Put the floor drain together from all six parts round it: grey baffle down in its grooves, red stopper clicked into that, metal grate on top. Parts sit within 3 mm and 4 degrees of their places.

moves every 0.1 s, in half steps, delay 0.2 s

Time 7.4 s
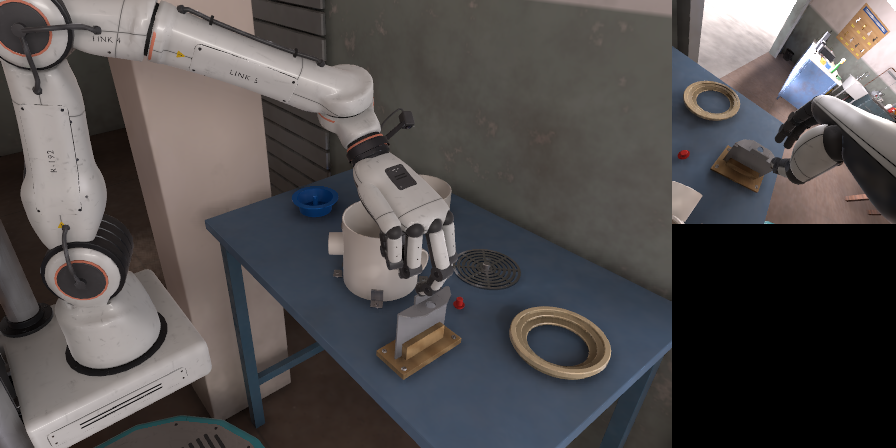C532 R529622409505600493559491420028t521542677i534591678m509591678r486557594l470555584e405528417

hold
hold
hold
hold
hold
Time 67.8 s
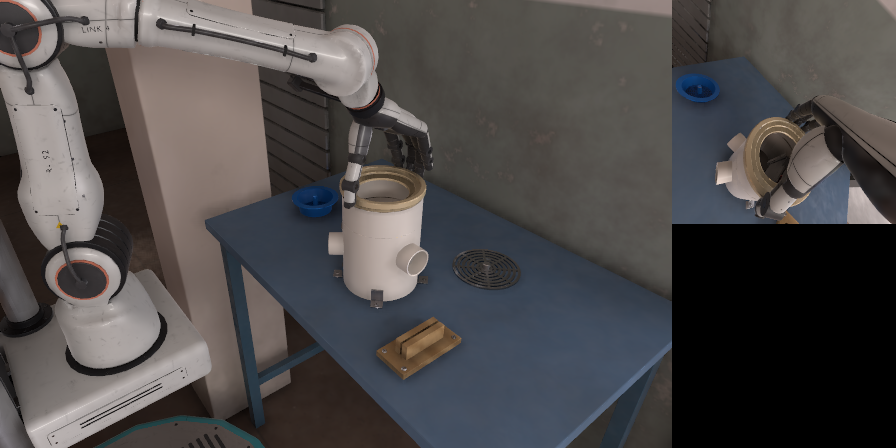C532 R517612468500600499562501579136t522476670i530653674m506655675r482649673l460645647e402527416

R498508500
hold
hold
R500502498499500502500t495514502r502491502
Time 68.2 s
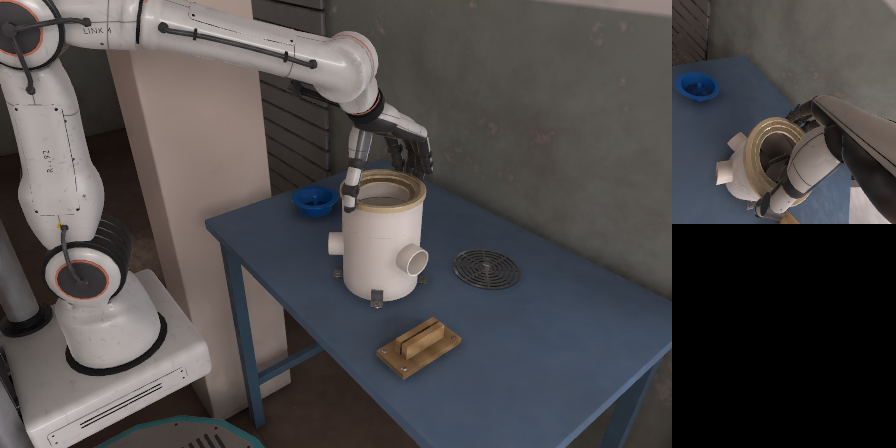C532 R517614468500600500562500579136t522476670i530653674m506655675r482649673l460645647e402527416

hold
hold
hold
hold
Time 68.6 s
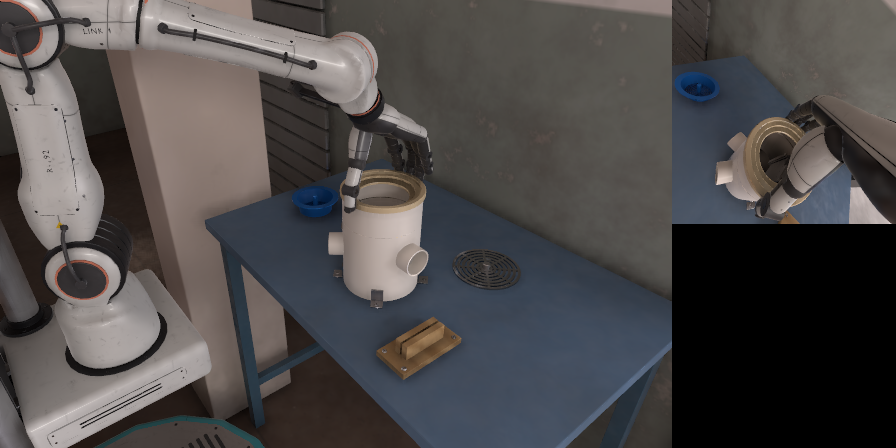C532 R517614468500600500562500579136t522476670i530653674m506655675r483649673l460645647e402527416

R500498500500500500500
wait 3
Rt497511503i499487504m501493502r501493502
Rt498504501i500495502m500497501r501497501l500501500
Rt500500499i500501500m500501500r500501500
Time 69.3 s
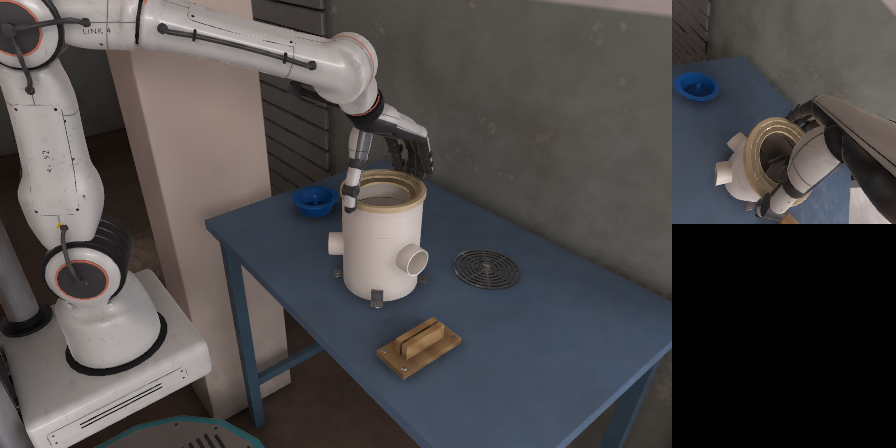C532 R517614468500600500562500579136t522476670i530653674m506655675r483649673l460645647e402528416

R498500499t500499499i500501499m500501499r500501499
Rt500499499i500501499m500502498r500502499l500502499
Rt499498499i500502498m500502498r500502498
Rt500497497i500506495m500506495r500506496l500505497
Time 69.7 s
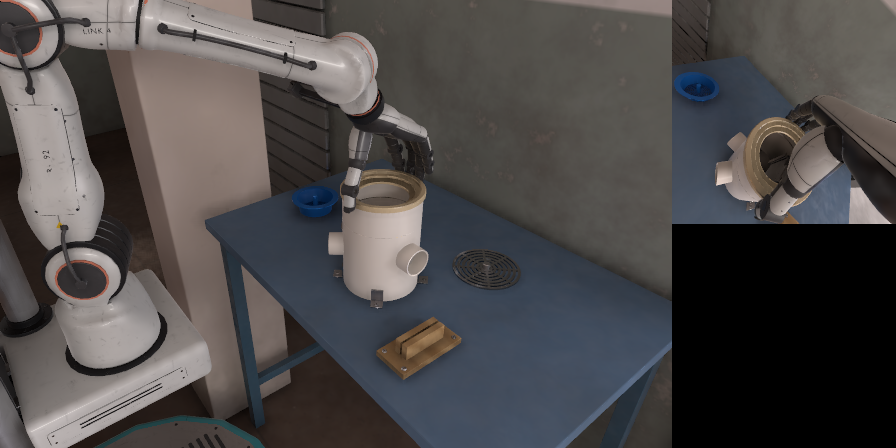C532 R517614468500600500562500579136t522473669i530655673m506656674r483651672l460646646e402527416

Rt500490494i500513491m500511492r500511492l502509494
Rt502491495i500512491m500511492r500516488l501514489
Rt499494496
Rr500508494
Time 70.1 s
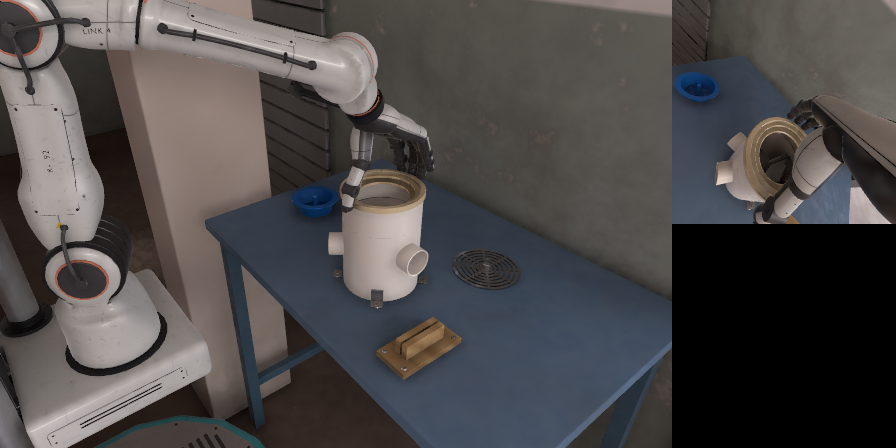C532 R517614468500600500562500579136t523464664i530667665m506667666r483662664l462655640e402527416

Rm500501499l499505496
R500496498t500499500l499505496
R500484498l499505496
R500466500499500502500l498506495
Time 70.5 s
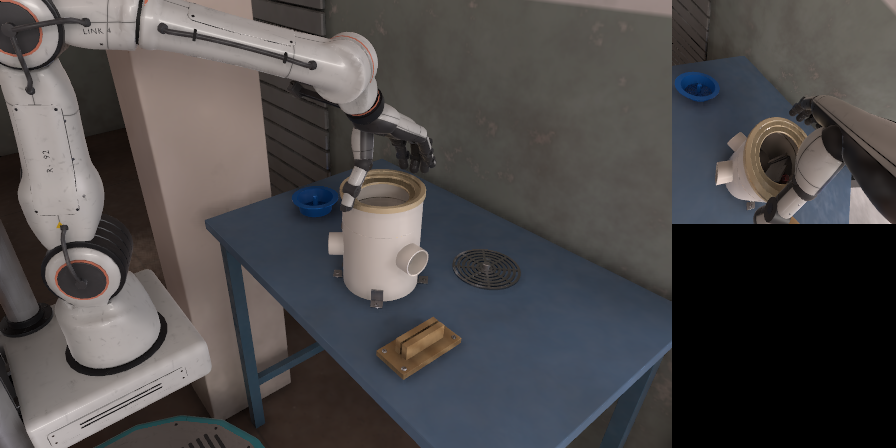C532 R517614468500600500562500579136t522465664i530669663m506670664r482670658l462660636e402527416

R500456500l499505495
R500456498500500500500
R498472499
Rl499503497
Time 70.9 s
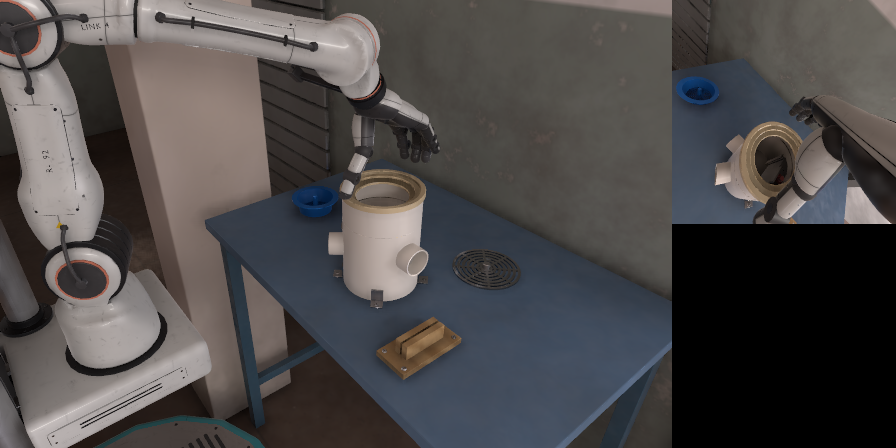C532 R517606468499600499562501579136t521463663i530669663m506670664r482670658l461664633e401527416

R500500500
hold
hold
Rt500502501i498498502m500492502r500499501
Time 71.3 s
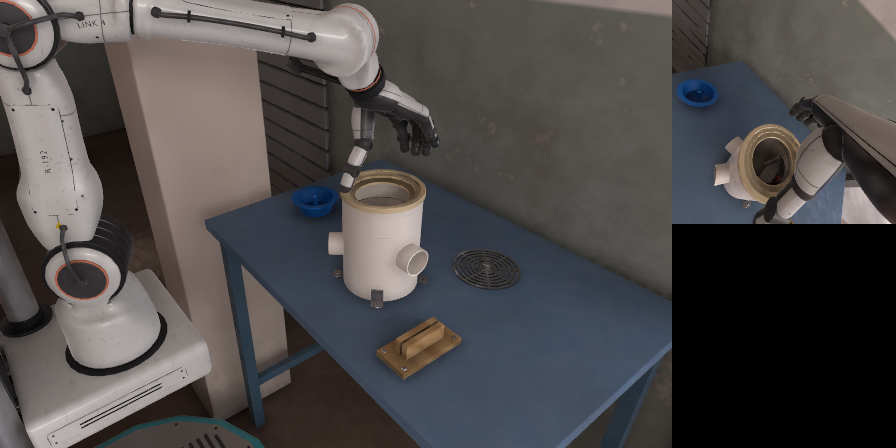C532 R517604468499600499562501579136t521463663i530669663m506670664r482670658l461663634e401527416

Rt501507505i496492507m500454503r499474507l500495504
Rt500515509i493485511m501411478r500418495l502451518
Rt498519510i493480511m502411451r502398460l507405496
Rt503515508i496486507m503445448r503424436l509404452
Rt505507504i498493503m502481469r502468449l507447435
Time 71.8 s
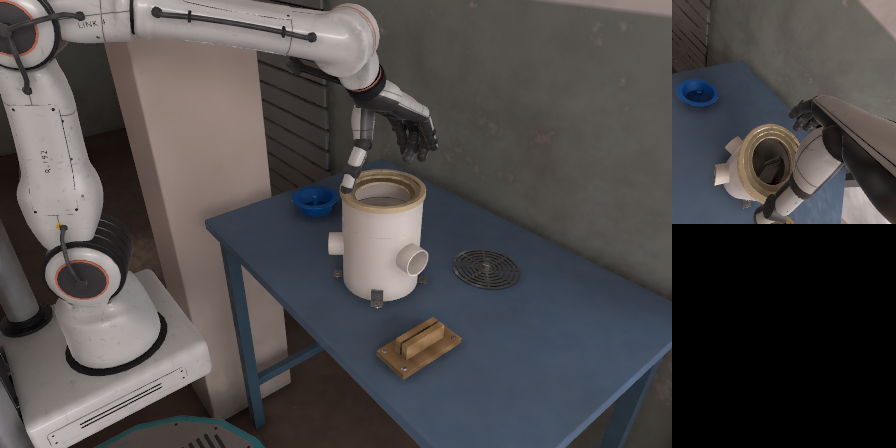C532 R517604468499600499562501579134t521473670i525659671m506597655r482610662l462631651e401527416

Rt501502501m501496489r501493473l502489456
Rt498501500m501498492l500501485
Rr501500494l501501496
Rm500499496
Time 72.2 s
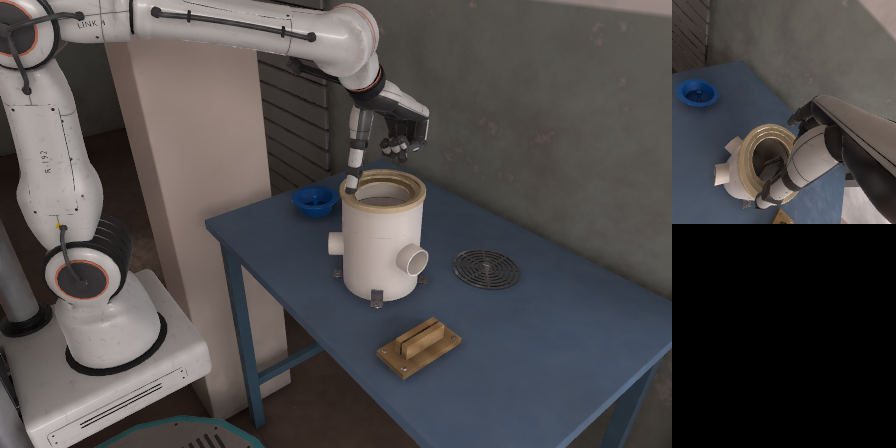C532 R517604468499600499562501579101t523483675i521648676m509563611r485557598l469555587e401527416

hold
hold
hold
R491488515500496500500t500505502i500492502
R482478536502492500500t500511502i500487502
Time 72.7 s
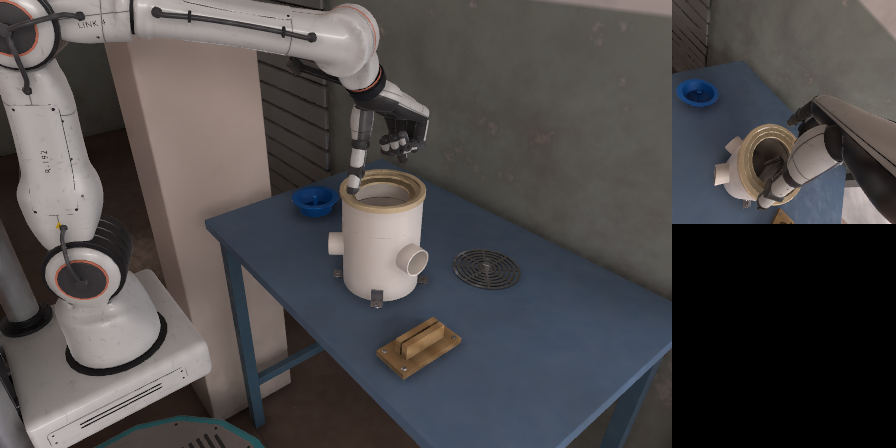C532 R517604468499600499562501579099t522484675i521648676m509562606r486557594l470556585e401527416

R472478559502488500500t500515501i500484501
R464486577502484500500i500488500
R458498587502480500500i500489500
R457508590502480500500i500488500
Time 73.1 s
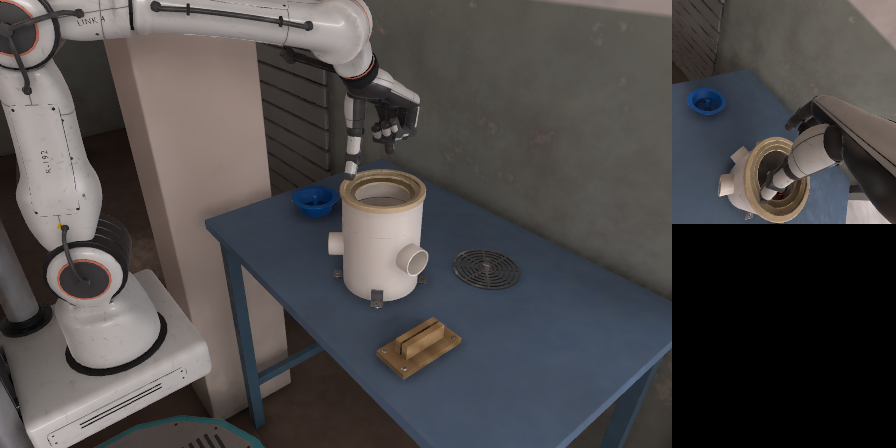C532 R511601480500600500554500584076t522499678i521630678m509562606r486557594l470556585e400527416

R458522587502482500500t499501498i500488500
R460536585504482501500t500507500i500489500
R463550580504482501500t500512500i500488500
R465558573504484499500t500512500i500488500
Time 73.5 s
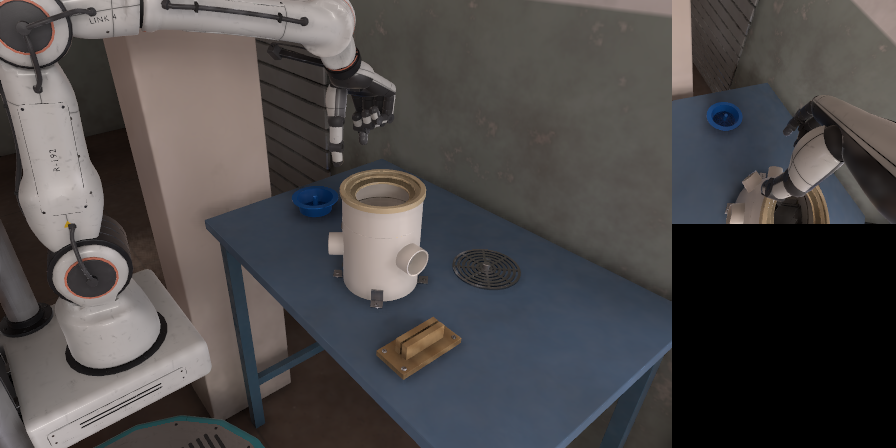C532 R502605499500600500542500591064t521503677i521616678m509562606r486557594l470556585e403528418

R468566568504484499500t500511500i500488500
R469570564506486500500t500511500i500488500
R471574563506486500500t500511500i500494500
R470572561504486499500t500511500i500495500
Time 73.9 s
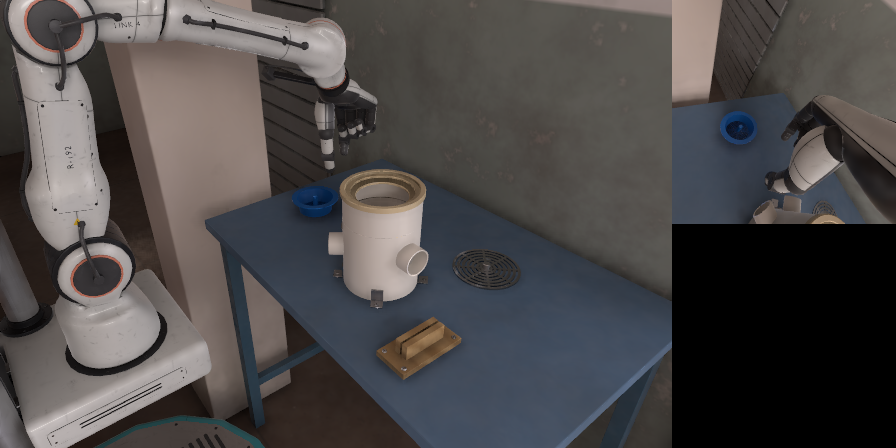C532 R495619515500600501530499595042t522518677i522601678m509562606r486557594l470556585e409528423

R470574561504486499500t500511500
R468574562504486499500t500511500
R471570557504488499500t500503499i500495499m500500499r500500499l500500499
R474562552504490499500t500509498i501488497m500500496r500500496l500500497
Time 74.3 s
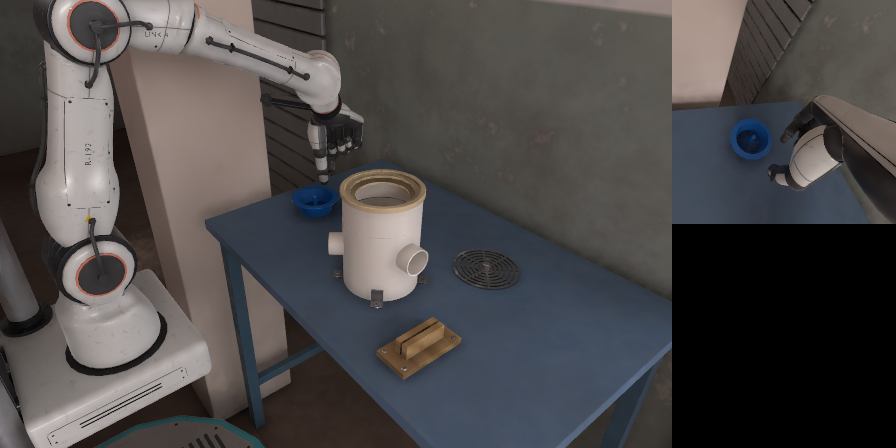C532 R488635529500600502520498598026t522532677i522597678m509562606r486557594l470556585e416531431

R481546540504492499500t499503500i499500500m500499500r500500499l501500500
R488528526504494499500t500506499i500496499m500500499r500500499l501500500
R494514510t500498501i499506501m500500502r500500502l500500502
R498504500t500499501l500500501
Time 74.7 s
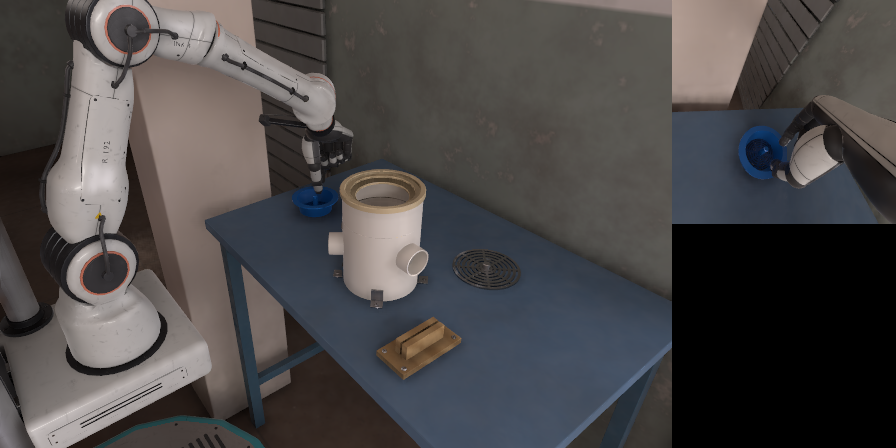C532 R484646538500600502513498599017t521538676i522592677m509561604r486557593l470556584e421534438

Rt500498501
hold
hold
hold
